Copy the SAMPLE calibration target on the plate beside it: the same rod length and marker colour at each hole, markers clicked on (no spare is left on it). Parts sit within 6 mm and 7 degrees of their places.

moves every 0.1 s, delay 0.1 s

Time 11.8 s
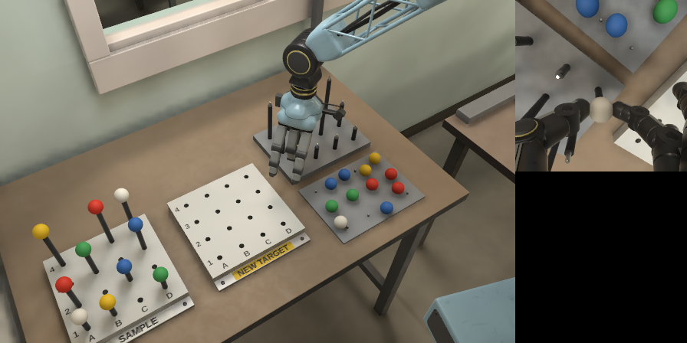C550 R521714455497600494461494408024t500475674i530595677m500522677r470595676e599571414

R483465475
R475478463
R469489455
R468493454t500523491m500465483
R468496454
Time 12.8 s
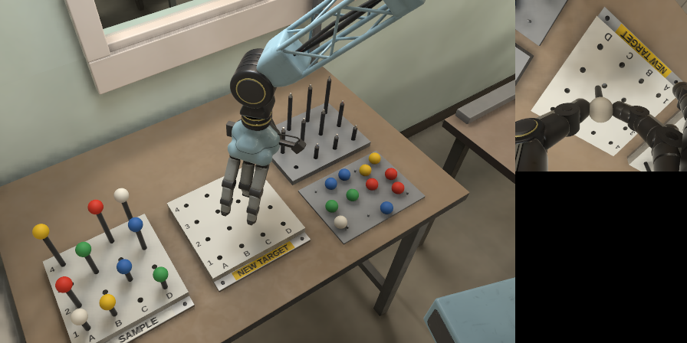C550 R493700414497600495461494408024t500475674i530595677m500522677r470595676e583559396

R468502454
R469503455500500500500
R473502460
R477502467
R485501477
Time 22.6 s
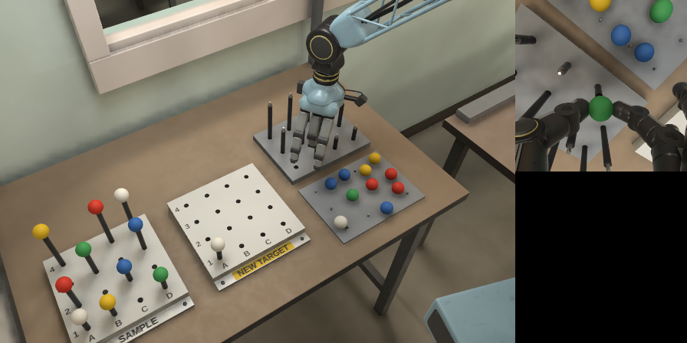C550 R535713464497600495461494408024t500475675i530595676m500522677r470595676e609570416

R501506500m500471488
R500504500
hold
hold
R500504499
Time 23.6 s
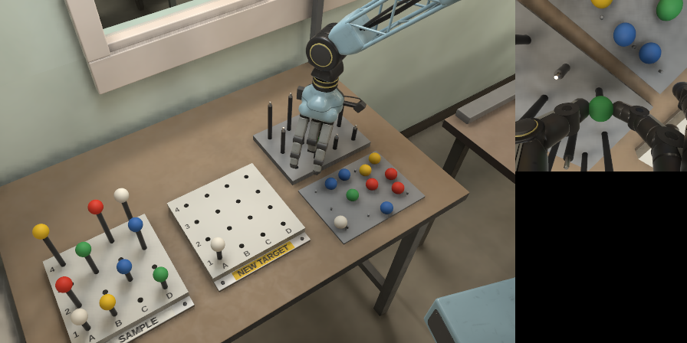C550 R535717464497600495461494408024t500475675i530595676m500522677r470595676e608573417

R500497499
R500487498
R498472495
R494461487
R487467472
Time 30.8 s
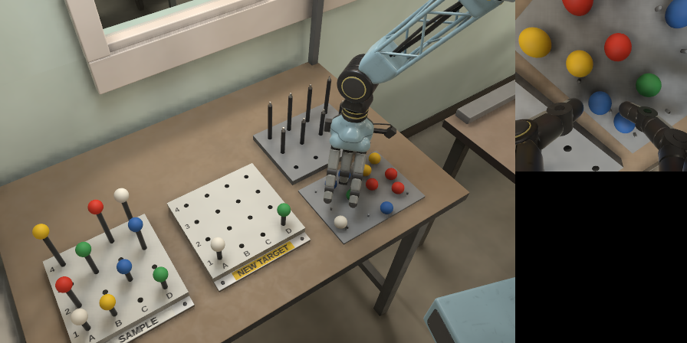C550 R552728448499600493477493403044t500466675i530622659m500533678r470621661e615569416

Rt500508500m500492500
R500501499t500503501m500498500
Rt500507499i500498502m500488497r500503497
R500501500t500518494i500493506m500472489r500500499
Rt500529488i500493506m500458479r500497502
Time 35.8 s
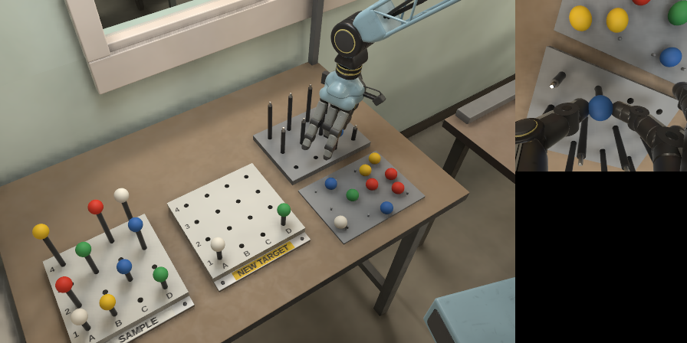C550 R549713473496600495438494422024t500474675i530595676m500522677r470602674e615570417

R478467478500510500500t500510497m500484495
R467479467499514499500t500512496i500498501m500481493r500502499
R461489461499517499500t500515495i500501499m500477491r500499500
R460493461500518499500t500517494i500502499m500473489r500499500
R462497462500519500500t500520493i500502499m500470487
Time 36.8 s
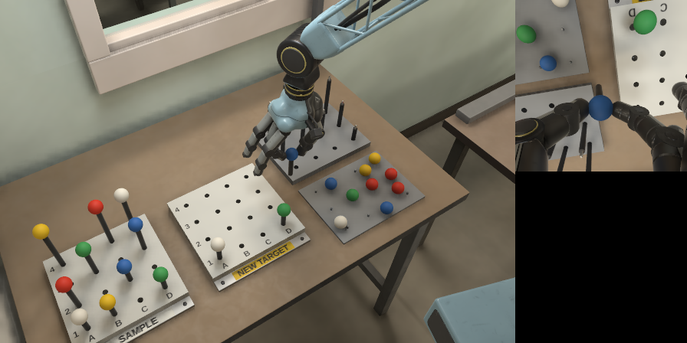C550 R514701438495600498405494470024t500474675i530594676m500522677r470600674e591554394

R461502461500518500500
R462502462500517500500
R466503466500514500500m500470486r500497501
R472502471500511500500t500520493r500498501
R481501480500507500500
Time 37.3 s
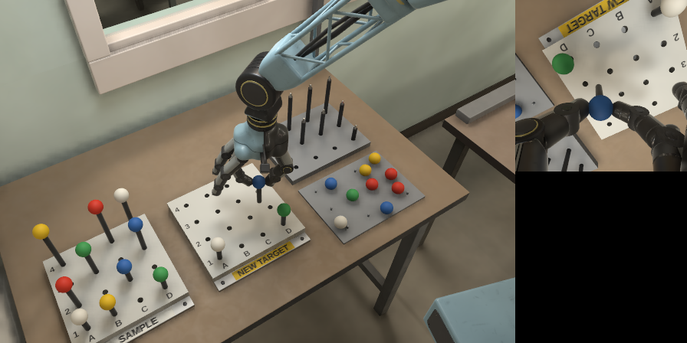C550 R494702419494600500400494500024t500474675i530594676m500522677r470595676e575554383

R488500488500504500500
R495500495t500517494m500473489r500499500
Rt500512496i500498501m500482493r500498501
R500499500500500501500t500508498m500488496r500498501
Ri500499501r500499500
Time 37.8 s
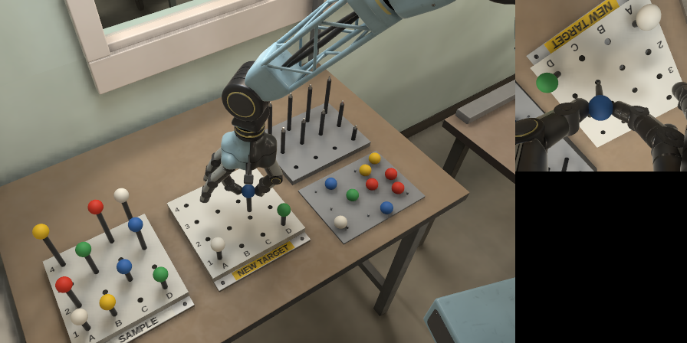C550 R490702414495600500400495506025t500474675i530594677m500522677r470593677e570554379

Rr500501500
Ri500501500m500487495
hold
R501501500
R501508501
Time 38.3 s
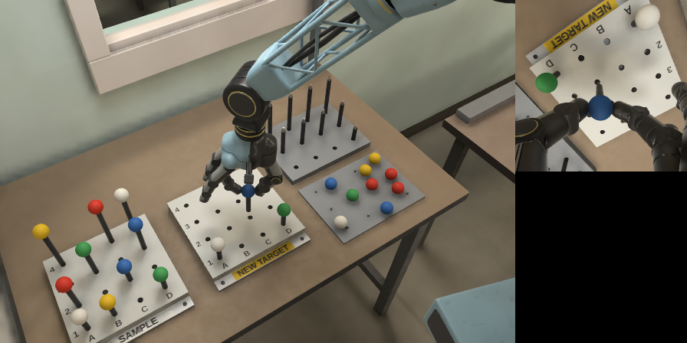C550 R490702414494600500400494506026t500473676i530594677m500522677r470594677e571554379

R501514501500500499500
R501516500
R501514499500500499500
R501510500
R500508500
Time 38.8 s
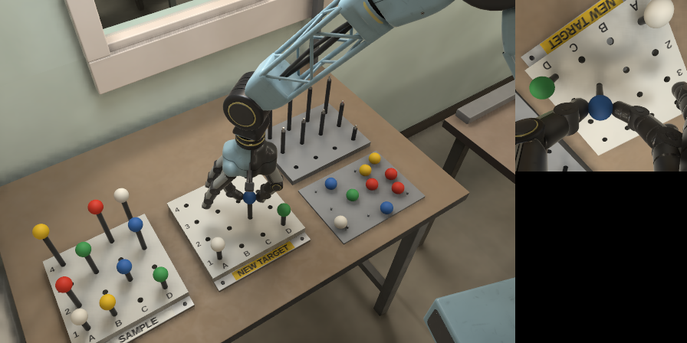C550 R490709414495600500400495506026t500473676i530594677m500522677r470594677e568557381

R500507500
R500507500
R500504500
hold
hold
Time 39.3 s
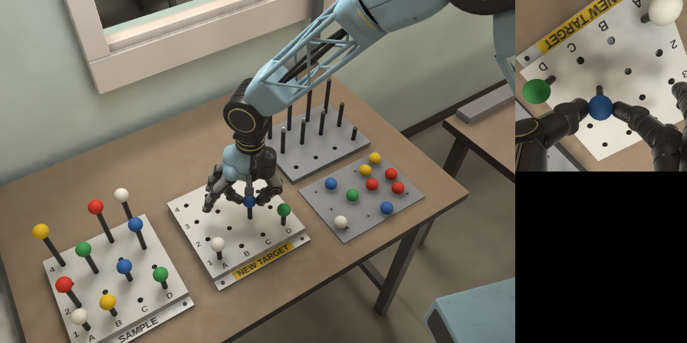C550 R490712414495600500400495506026t500473676i530594677m500522677r470594677e566559382

hold
hold
R501504500
R501508500t500507498m500490497
R500508500t500502499m500497499
R500505500t500499500m500501500
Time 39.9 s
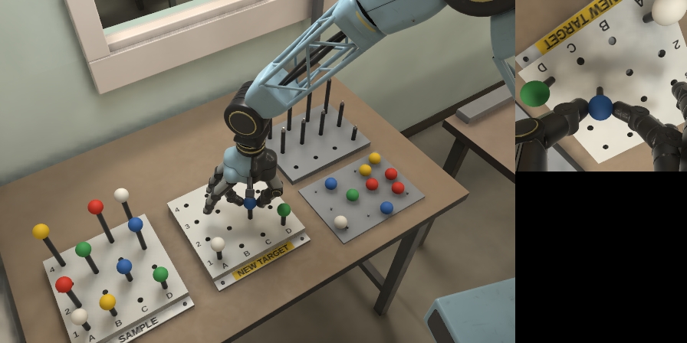C550 R490714414495600500400495506026t500473676i530594677m500523677r470594677e565560383

hold
Rt500499500
Rt500499500m500501500
Rt500497500m500503500
Rt500494500i500510495m500506500r500510495
Rt500495500i500517491r500517491
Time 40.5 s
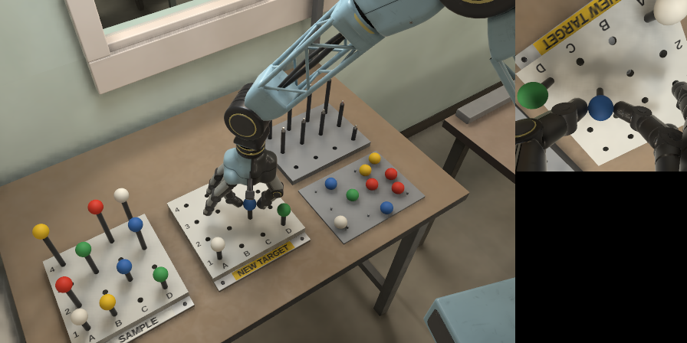C550 R490715414495600500400495506032t500470676i530594677m500526677r470595677e565561383

Rt500497500i500517490m500503501r500522486
R500497500i500516489r500518487
R500491500i500514490m500501501r500512491
R502482501i500511491r500508494
R508472502r500504496
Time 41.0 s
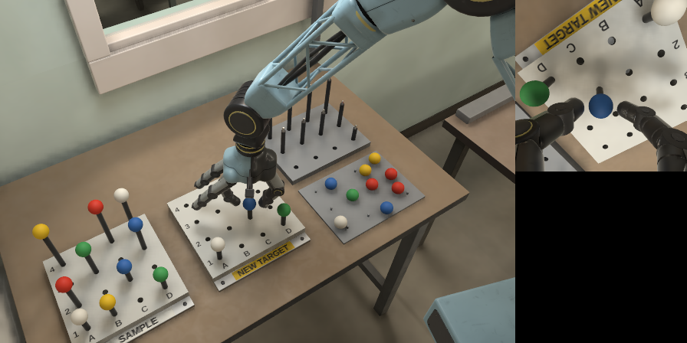C550 R490713414495600500400495506041t500467676i530620661m500531678r470622660e565560383

R519471505t500499500i500503497m500502500r500502498
R535483509r500503497
R547497512i500501499r500503497
R551505514r500505496
R551508513500500500500
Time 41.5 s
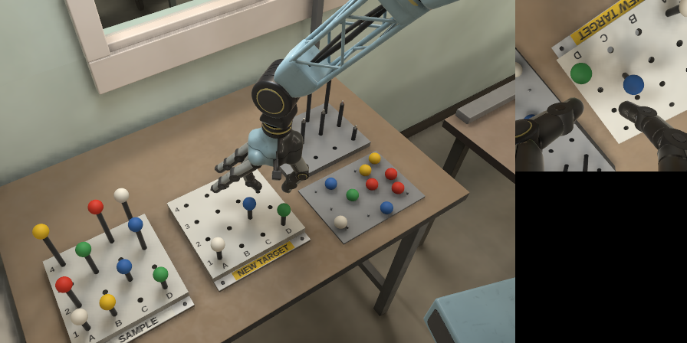C550 R506704418495600500400495506043t500466676i530624657m500533678r470621660e577551381

R551511513r500503497
R551512513500500500500
R551512513
R550513513
R549515513
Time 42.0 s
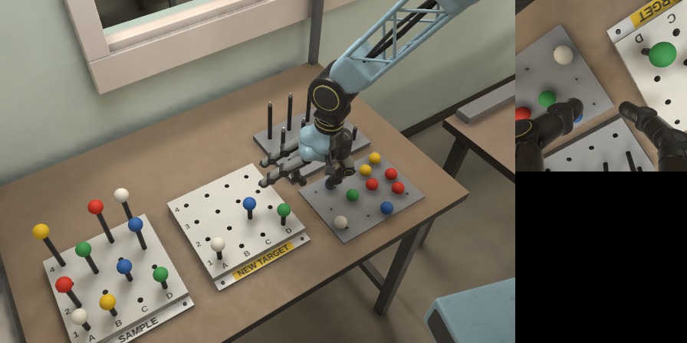C550 R533710425494600501400494506044t500466676i530624657m500533678r470625657e591548385

R545515512500500500500
R539514510
R530512507
R519509505
R511505503
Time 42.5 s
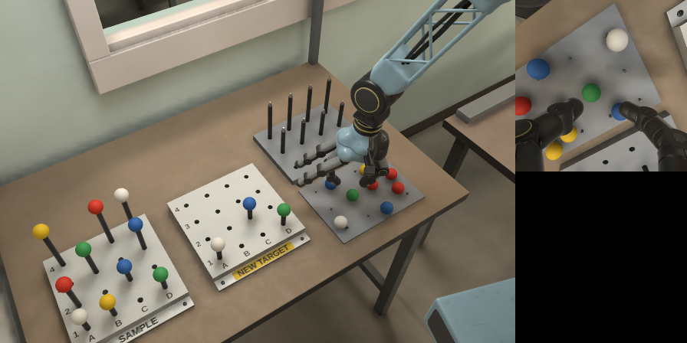C550 R553718431494600500400494505044t500466676i530624657m500533678r470625657e601549392

hold
hold
R500500500
hold
R500502500
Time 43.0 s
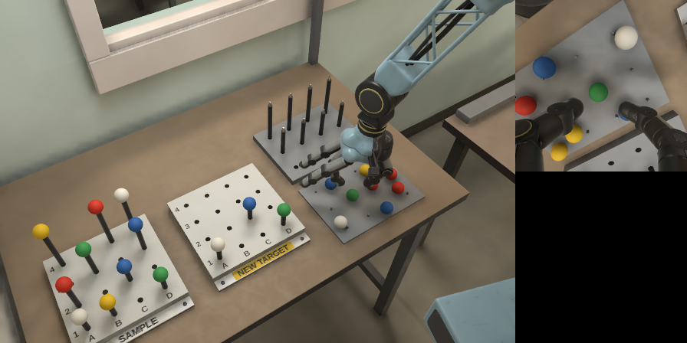C550 R555718431494600501400494505044t500466676i530624657m500533678r470625657e601549392

R500507500
R501514500
R501521499
R501523499
R500520499500500501500
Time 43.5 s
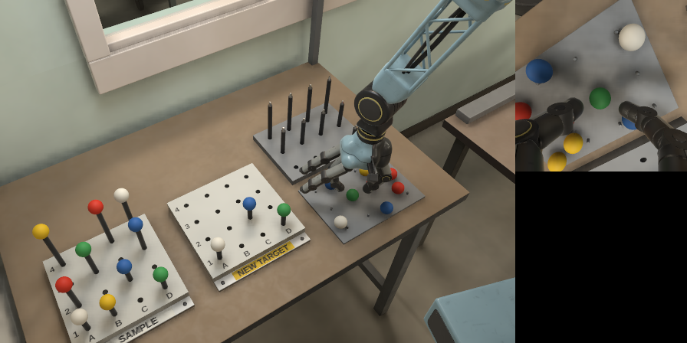C550 R555725431494600500400494506044t500466676i530624657m500533678r470625657e599552396

R500513500t500503500m500496500
R501507500t500506500m500494500
R500503500t500505500
Rt500505500m500494500
R500501500t500505500m500494500
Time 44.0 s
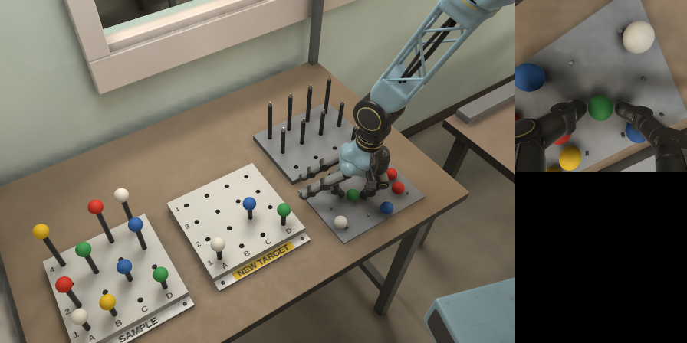C550 R555730431494600500400494506034t500470676i530624657m500527678r470625657e597557399

Rt500505500
Rt500505499i500499501m500491497r500498501
Rt500513495i500496504m500479491r500493506
Rt500519493i500493506m500470487r500493506
R500498500t500516494i500492506m500475490r500492506
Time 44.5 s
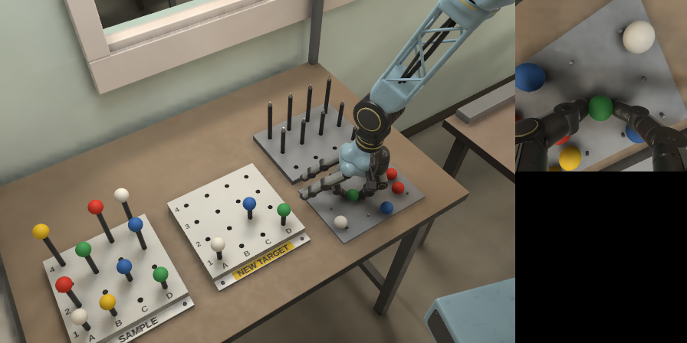C550 R555730431494600500400494506025t500474675i530622659m500522677r470621660e596557399

R500492500t500517494i500492506m500474490r500492506
R499483501500501500500i500492506m500475490r500492506
R497470503500502500500t500516494i500492505r500492505
R492462508500503500500i500492505m500476490r500492505
R484459515500504500500i500492505m500476491r500492505
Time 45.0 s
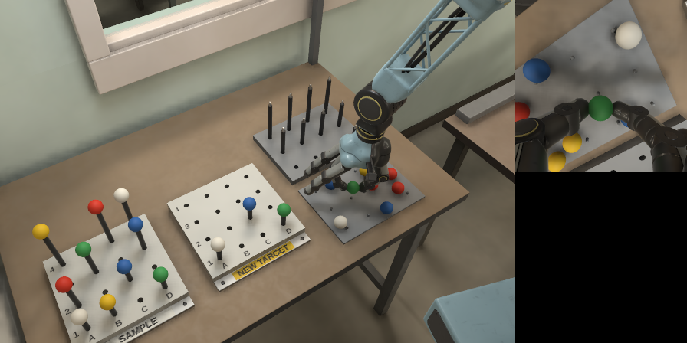C550 R554721432494600501400494507024t500474675i530609668m500522677r470608669e599552396

R477463521499505500500i500492505r500492505
R471468526499506500500i500492505r500491504
R468474529500506500500t500515495i500493504m500477491r500494503
R466479531500506500500r500495502
R465483532500506500500
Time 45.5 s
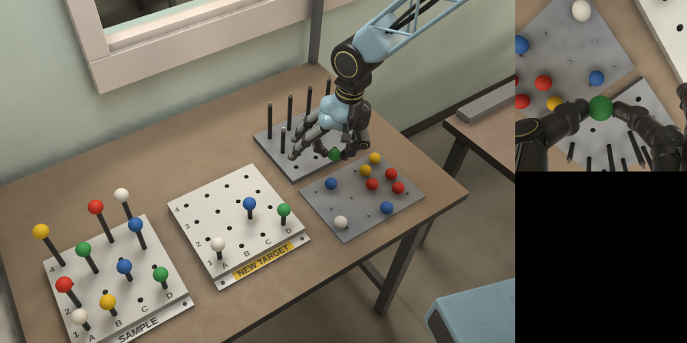C550 R540704444494600501402494517024t500474675i530598675m500522678r470597675e600548390

R465486534500507500500
R464488533500506500500
R463490533501505500500
R466493530501505500500
R471495526501504500500
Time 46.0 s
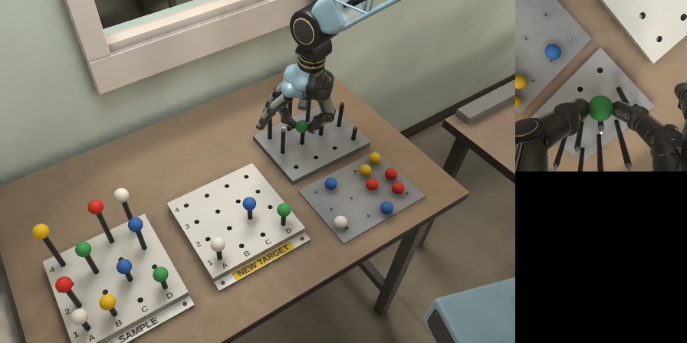C550 R521697462495600501404494528024t500474675i530597676m500522678r470595676e591556396

R478497521501503501500
R486498514
R492499507t500514495m500478491
R496499503500500500500
R499500501
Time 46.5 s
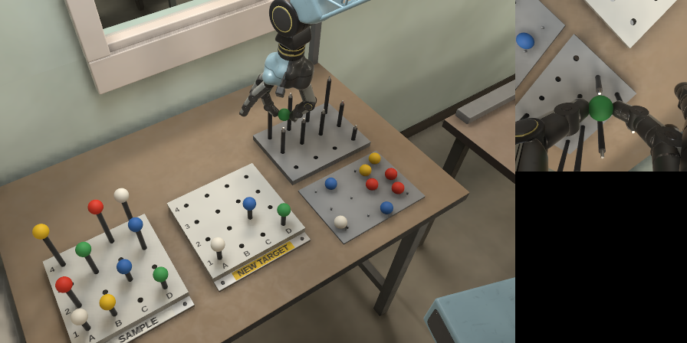C550 R513696470494600502405494531024t500474675i530597676m500522678r470595676e585563400

hold
hold
R501505499
R501510499
R501515500
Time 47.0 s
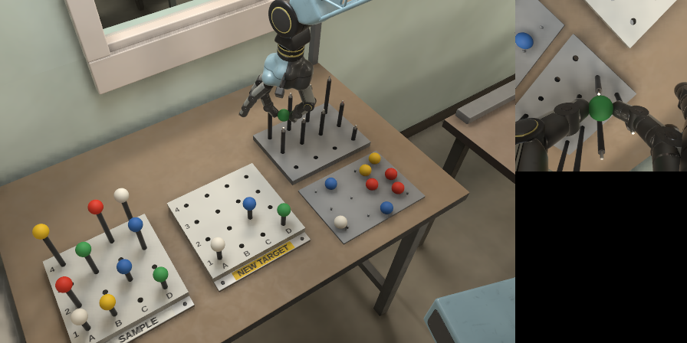C550 R513697470494600502405494531024t500474675i530597676m500522678r470595676e584563401

R501515500
R501513500
R500508500501500501500
R500506500
R500506499
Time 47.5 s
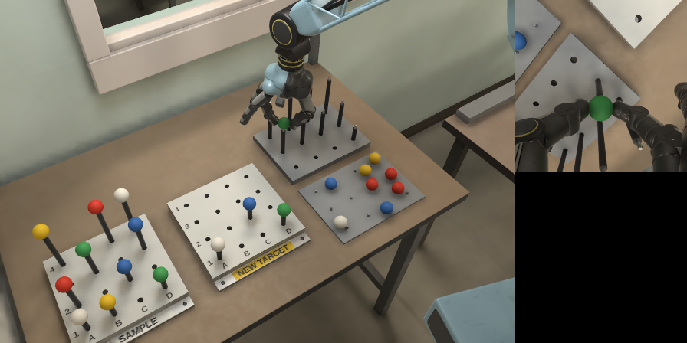C550 R513704470494600502405493531024t500474675i530597676m500522678r470595676e583566403

R501505499
hold
hold
hold
R500503500
R500507500
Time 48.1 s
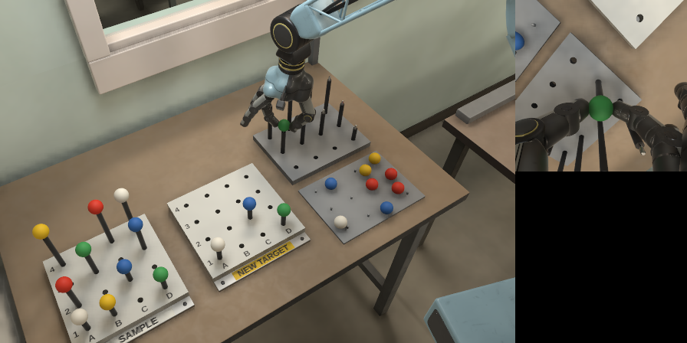C550 R513705470494600502405493531024t500474675i530597676m500522678r470595676e583567403

R500507500
R500505500
R500504500t500515495m500477491
hold
R500497500t500516494m500475490
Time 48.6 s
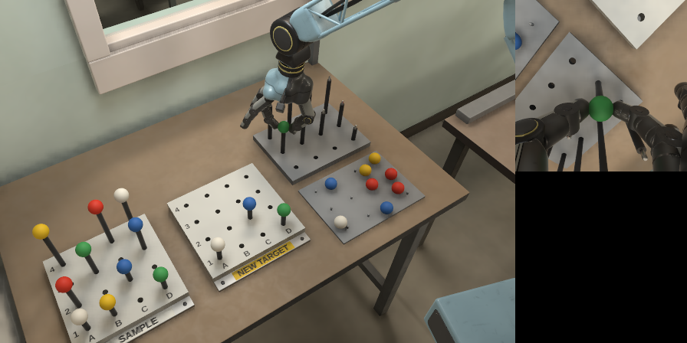C550 R513707470494600503405493531024t500475675i530597676m500522678r470595676e582568404

R500488499
R498474498
R494462493
R484465481
R474476468
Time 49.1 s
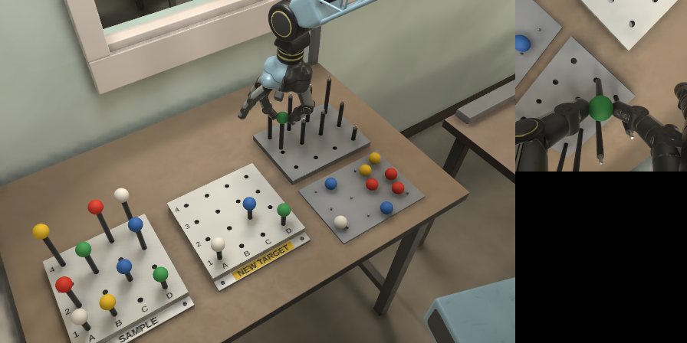C550 R511695468493600503405493531024t500475675i530597676m500522678r470595676e584563400

R468487462
R466492460500500499500
R466496460t500515495m500476491
R466498459
R466499459
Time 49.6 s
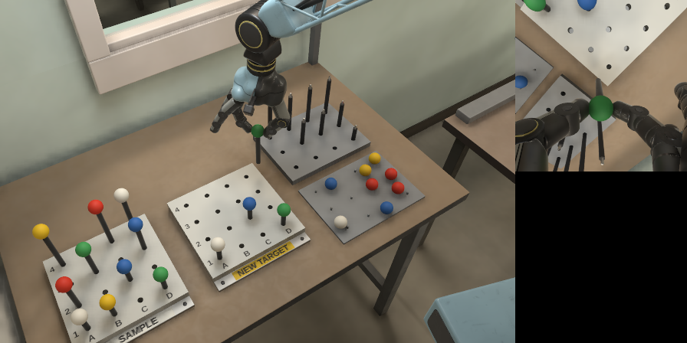C550 R494690447494600503405494532024t500475675i530597676m500522678r470595676e577557389

R466499459
R466500460
R467501462m500477491
R472501467
R477501472
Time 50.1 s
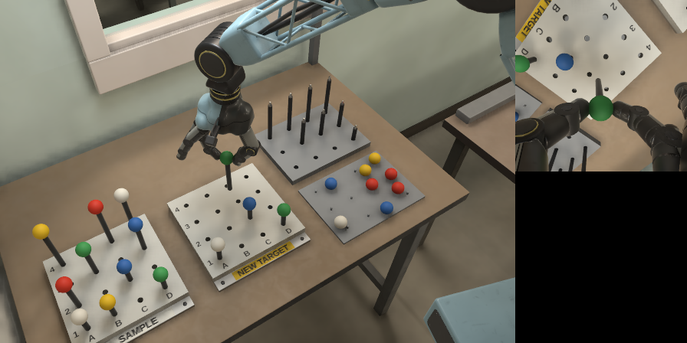C550 R477690426494600503405494531024t500475675i530597676m500522678r470595676e567557380

R485501481
R491501488
R496500495
R499500498
hold
